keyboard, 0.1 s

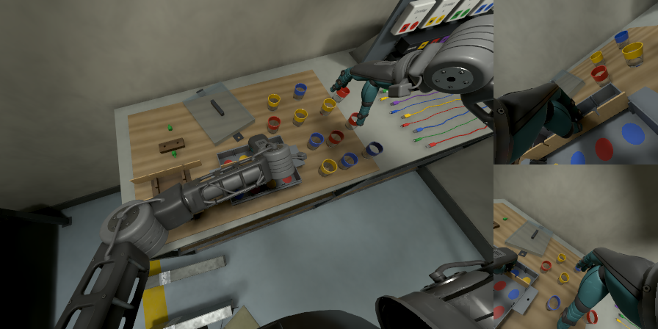R 258 372 335, -1 100 0, -34 0 94, 96, tips 15 -12 123, 21 106 124, 4 106 125, -13 107 122. L 50 613 313, -4 100 7, 35 8 -93, 0, tips 15 -39 124, 24 -51 126, 6 -52 126, -10 -43 56. Base. Camera 698, 0 91 40, 100 0 0

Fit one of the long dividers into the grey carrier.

L> f2
